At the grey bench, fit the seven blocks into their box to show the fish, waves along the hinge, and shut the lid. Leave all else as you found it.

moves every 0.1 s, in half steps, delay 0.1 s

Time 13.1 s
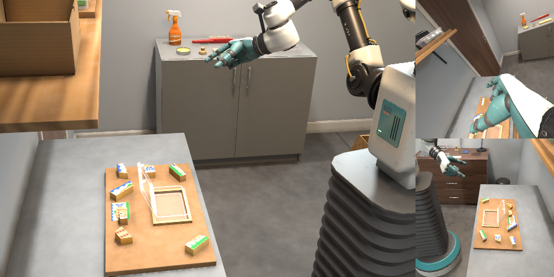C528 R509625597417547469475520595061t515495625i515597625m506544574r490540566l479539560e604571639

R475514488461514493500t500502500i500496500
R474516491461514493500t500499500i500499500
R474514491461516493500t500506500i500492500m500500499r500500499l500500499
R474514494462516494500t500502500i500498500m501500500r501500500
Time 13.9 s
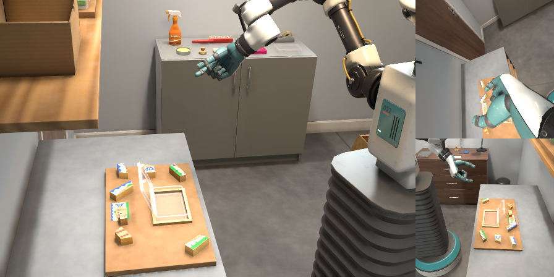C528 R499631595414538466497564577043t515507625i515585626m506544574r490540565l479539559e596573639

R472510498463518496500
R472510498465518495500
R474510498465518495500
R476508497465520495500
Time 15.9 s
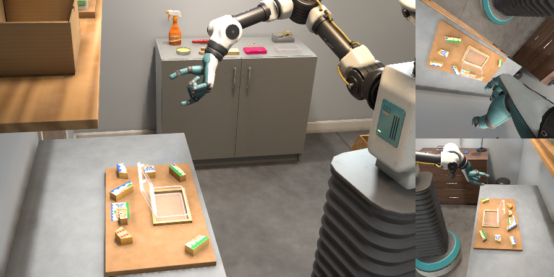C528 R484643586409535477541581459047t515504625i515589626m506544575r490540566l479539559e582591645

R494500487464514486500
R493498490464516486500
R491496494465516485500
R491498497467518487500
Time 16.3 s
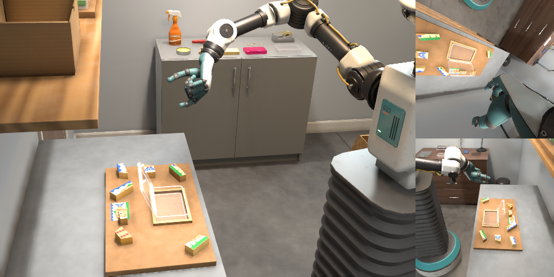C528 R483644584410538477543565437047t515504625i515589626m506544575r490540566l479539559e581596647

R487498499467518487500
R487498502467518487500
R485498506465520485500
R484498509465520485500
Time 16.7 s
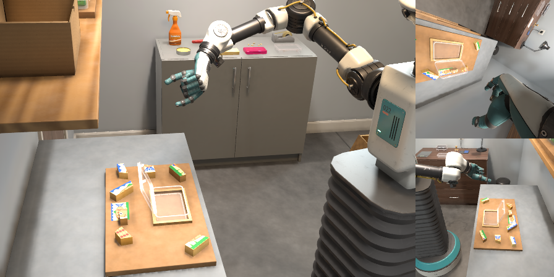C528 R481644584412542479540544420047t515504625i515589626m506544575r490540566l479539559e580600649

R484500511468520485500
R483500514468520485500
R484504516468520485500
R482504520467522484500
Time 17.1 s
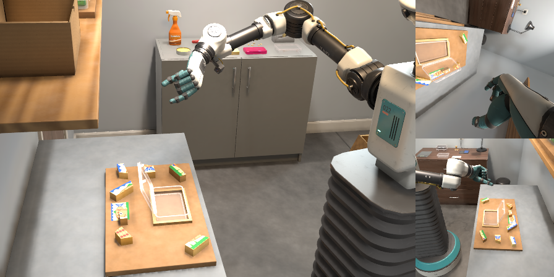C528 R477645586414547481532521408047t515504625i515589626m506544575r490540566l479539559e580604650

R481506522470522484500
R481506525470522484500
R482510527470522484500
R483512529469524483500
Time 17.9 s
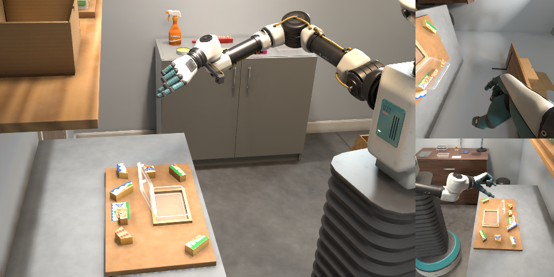C528 R470651597420557484502477403047t515504625i515589626m506544575r490540566l479539559e580614654

R503558532477532487500
R513572525478534489500
R523584509480536492500
R531584488481536496500
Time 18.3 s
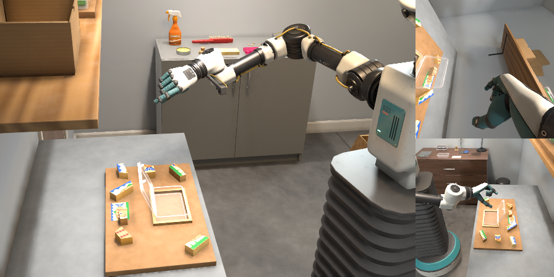C528 R469662604423563490480461410047t515504625i515589626m506544575r490540566l479539559e584628658

R536574468482536498500
R539560454480536499500
R538540445479536498500
R539526440476534497500
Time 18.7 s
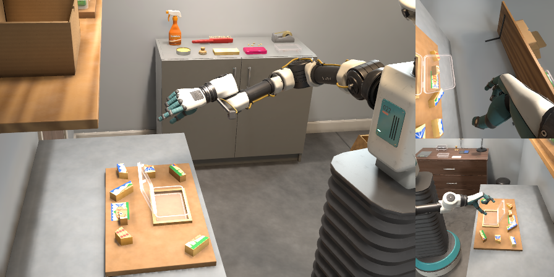C528 R476677601423564500459451423047t515504625i515589626m506544575r490540566l479539559e592657657

R539510440475532495500
R540500441474532494500
R542488444474532494500
R544482448473532492500
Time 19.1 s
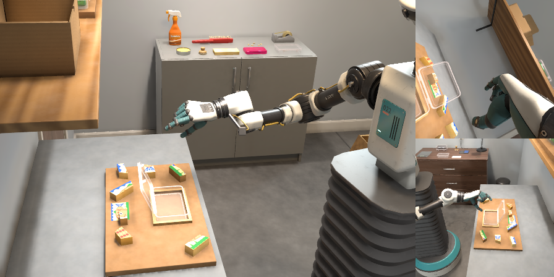C528 R483681590425566506443441443047t515504625i515589626m506544575r490540566l479539559e597684642

R549478454472530490500
R551476458470528489500
R553476464470526489500
R554476465471524486500
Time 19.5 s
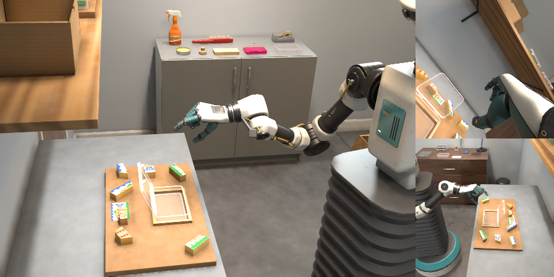C528 R492677581431572507430436467047t515504625i515589626m506544575r490540566l479539559e600702619

R547480473475520488500
R537484480480514489500
R522492490488508494500
hold
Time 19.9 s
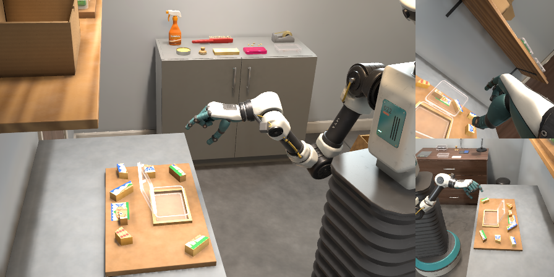C528 R501674576437578503422438489047t515504625i515589626m506544575r490540566l479539559e601709598

hold
hold
hold
hold
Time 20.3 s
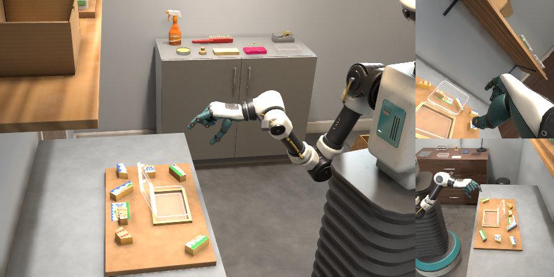C528 R502674576438579503422439491047t515504625i515589626m506544575r490540566l479539559e601709596

hold
R503494493
hold
hold
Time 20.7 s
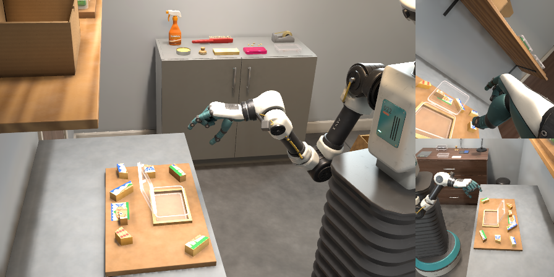C528 R502674576438579503422439491047t515504625i515589626m506544575r490540566l479539559e601709596

hold
hold
B504501507
B512503523
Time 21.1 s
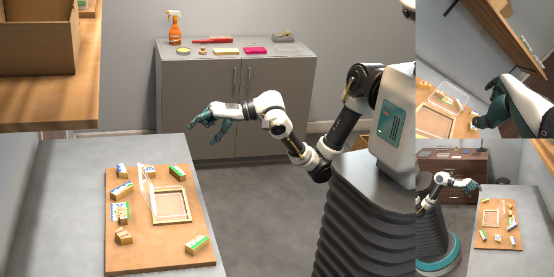C528 R503673575438579503422439491047t515504625i515589626m506544575r490540566l479539559e601709595

B522505542
B528506553
B529506554
B523505542
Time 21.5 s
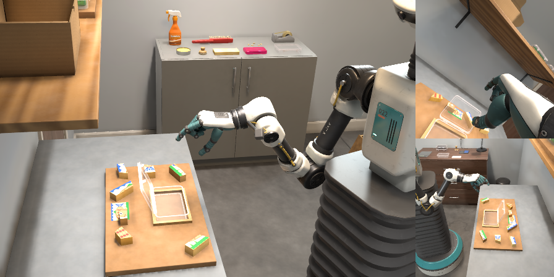C528 R492673553438579495423439482047t515504625i515589626m506544575r490540566l479539559e590710585

B512503524
hold
hold
hold
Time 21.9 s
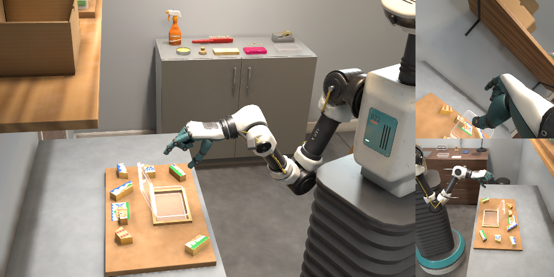C528 R488673541439579492424439477047t515504625i515589626m506544575r490540566l479539559e581710578

hold
hold
hold
hold
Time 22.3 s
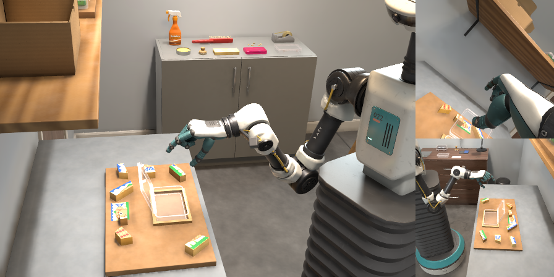C528 R488673541439579491424439477047t515504625i515589626m506544575r490540566l479539559e582709578

hold
hold
R506510491504492495500
R508526483506482488500
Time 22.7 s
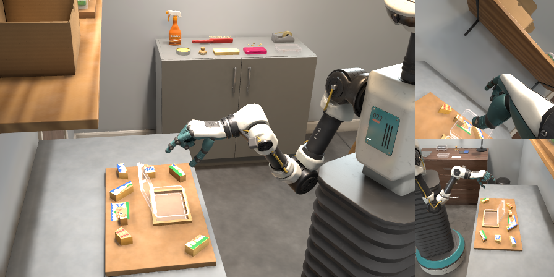C528 R488673541439579491424439477047t515504625i515589626m506544575r490540566l479539559e581709578

R510548472512474482500
R515562465514470481500
R520578455515468480500
R524588450517468479500
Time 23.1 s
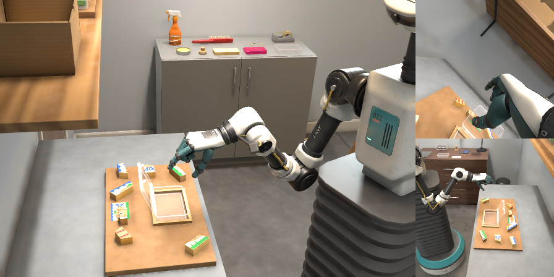C528 R491684536450586488424450460047t515504625i515589626m506544575r490540566l479539559e581709581

R524592447518468480500
R524592447519468482500
R524590450519468482500
R522586451520468484500
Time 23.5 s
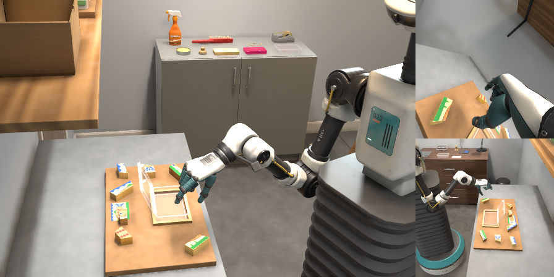C528 R496702526464593490429466439047t515504625i515589626m506544575r490540566l479539559e587711576

R521578456521468485500
R517568461523468487500
R514552471521472488500
R510536479518476490500
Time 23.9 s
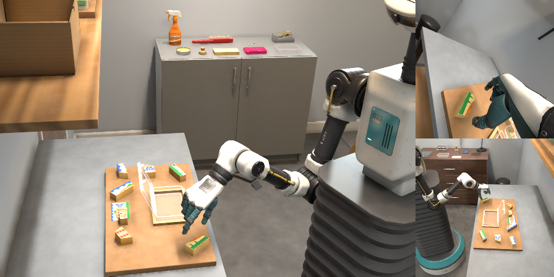C528 R499717519474597497441482421047t515504625i515589626m506544575r490540566l479539559e589711568

R506518491511486495500
hold
hold
R502496499
hold
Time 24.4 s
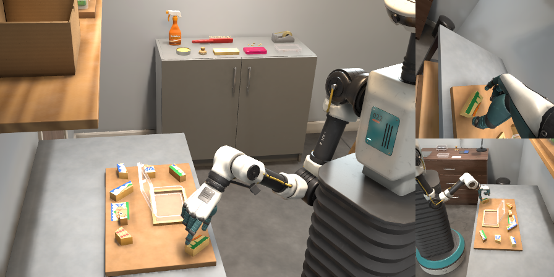C528 R500721517478597502448490415047t515504625i515589626m506544575r490540566l479539559e587711564

R503504498
R506516498
R507526500
R504528499
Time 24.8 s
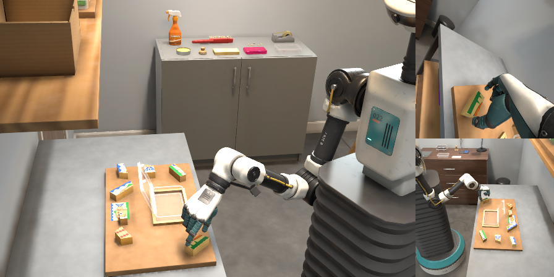C528 R501723517478597502448489416047t515504625i515589626m506544575r490540566l479539559e588711564

R504522499
R503518498
R502510499
hold
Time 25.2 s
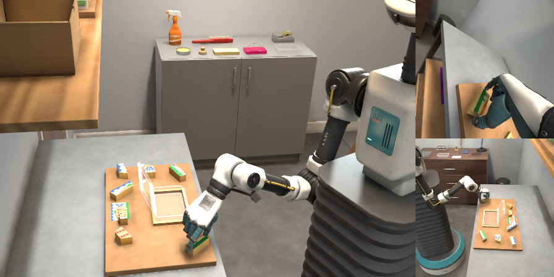C528 R501728517478597502448489416047t515504625i515589626m506544575r490540566l479539559e590712565

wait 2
Rt500502500i500496500
hold
Ri500496500
Rt500502500i500496500
Ri500496500
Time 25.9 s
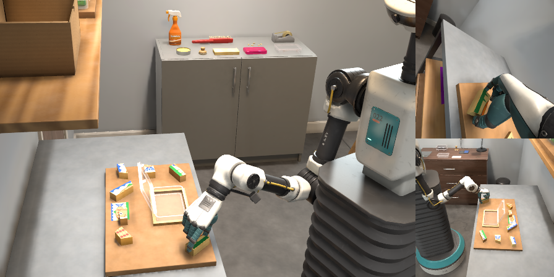C528 R501728517478597502448489416044t515506625i515585626m506544575r490540566l479539559e591712566

Rt500497500i500496500
Rt499500500i500498500m500500499r500500499
Rt500505500i500496500m500500497r500500497l500501498
R500488500i500496500l501500497
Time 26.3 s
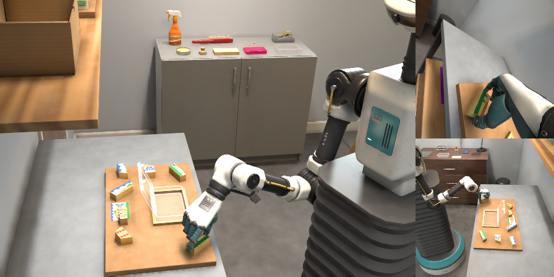C528 R501728517478597502448489416043t515505625i515583626m506544574r490540566l479539559e591712566

R501474504i500495500m500500497r500500497l501500497
R494462516500494500500i500494500m500500497r500500497l500500498
R488460532500484500500m500500497r500500497l500501498
R481466550500472500500t500505500m500500497
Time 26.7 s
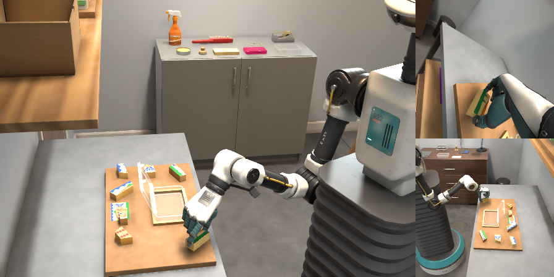C528 R500724519478597501449489414042t515506625i515582626m506544570r490540562l479539556e589711567

R479476558500464500500m500500497r500501498l500501498
R480482562500460500500
R481486561500460500500
R481488561500460500500
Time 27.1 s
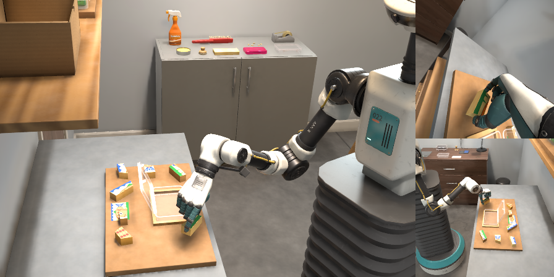C528 R496720530478597496471489405042t515506625i515582626m506544567r490541560l479540554e576705591

R480488562500458500500
R478488564499458498500
R479488565499460498500
R479488565499460498500
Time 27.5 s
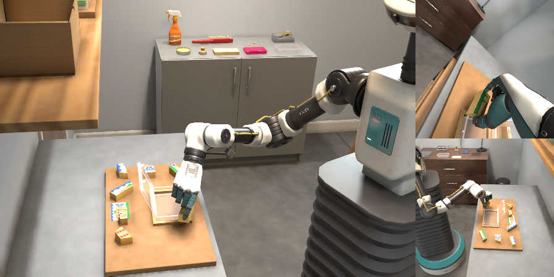C528 R492718543480597491498490401042t515506625i515582626m506544567r490541560l479540553e565690613

R482488566500460500500
R484494557500462500500
R489502544500466500500
R494506523499476498500
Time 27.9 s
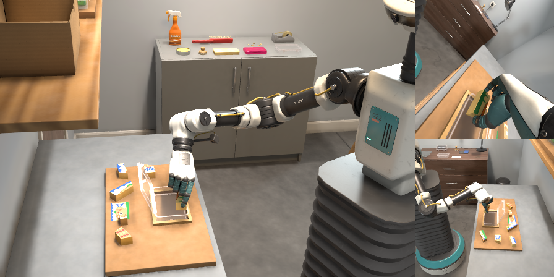C528 R488717555483597486523490403042t515506625i515582626m506544567r490541560l479540553e558677622

R500502510500486500500
R501500502500496500500
hold
hold
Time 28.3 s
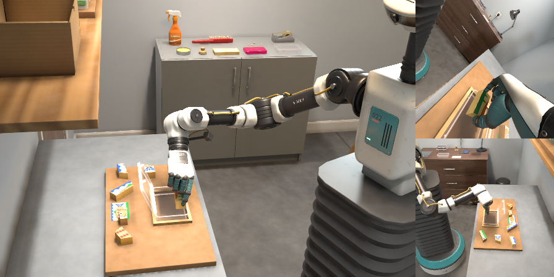C528 R487718557484597484531489406042t515506625i515582626m506544567r490541560l479540553e556677620

R503496498
Rt499505500i501495500r499501499
R502498496
R501504494500498500500
R502508492
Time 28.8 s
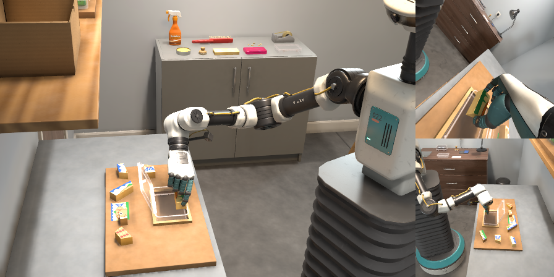C528 R487719557484597484531489405042t514506625i515582626m506544567r490542559l478540553e556677620

R501512494
R502514496499500498500
R505518497
R507518495501500497500
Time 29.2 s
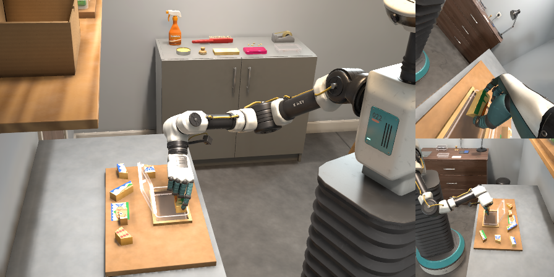C528 R487722556485597483532488406042t514506625i515582626m506544567r490542559l478540553e556679618

R507518495502500496500
R505512494t500503500i500497500
Rt501500500i501500500
R502500499t500498500i500502500
